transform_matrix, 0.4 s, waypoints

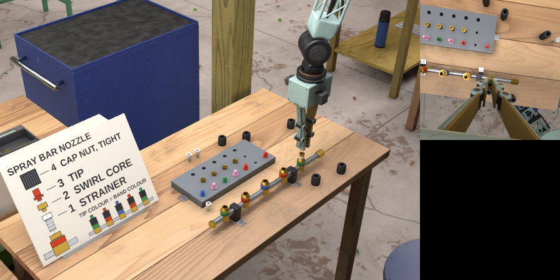R 644 61 142, 1 0 -100, -69 -72 0, 11. Base. Camera 890 1667 1248, 3 -82 -57, -100 -4 0
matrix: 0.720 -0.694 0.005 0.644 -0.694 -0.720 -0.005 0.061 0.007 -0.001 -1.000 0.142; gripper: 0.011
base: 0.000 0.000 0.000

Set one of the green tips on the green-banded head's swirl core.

matrix: 0.720 -0.694 0.000 0.643 -0.694 -0.720 -0.003 0.062 0.002 0.002 -1.000 0.139; gripper: 0.008
